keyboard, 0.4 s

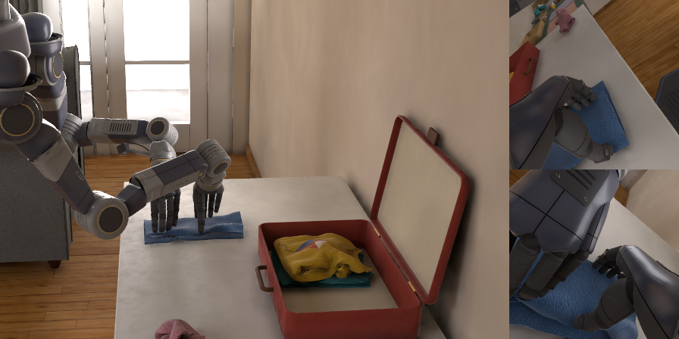R -121 837 1856, -5 100 -3, -10 2 99, 80, tips 15 -2 124, 21 93 125, 4 92 125, -13 91 121, -27 92 108. L -230 837 1843, -4 99 -11, -16 10 98, 71, tips 15 -2 124, 21 -89 125, 4 -87 125, -12 -87 122, -27 -88 110. Base. Camera 858, 1 35 94, 100 -2 0

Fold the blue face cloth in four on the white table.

R> x38 thumb 1 26 -1 index -1 -12 0 middle 0 -10 0 ring 0 -3 0 little 0 -2 1 L> x1 thumb 0 -14 3 index 0 7 1 middle 0 6 0 ring 0 8 1 little 0 5 1
